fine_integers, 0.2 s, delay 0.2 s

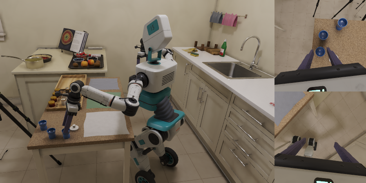R 362 -250 140, 0 0 -100, 0 -100 0, 128. L 153 730 71, 16 30 -94, 88 -47 0, 59. Base. Camera -699 1171 744, 56 -71 -44, -77 -63 4
36234,-25023,14005,-31414,-1,-1,12800,15331,73039,7129,-25131,-15151,-4401,5873,0,0,0

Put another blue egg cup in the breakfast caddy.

36216,-25010,13993,-31416,-1,0,12800,15338,73078,4770,-25138,-15143,-4412,5915,-5,0,-1
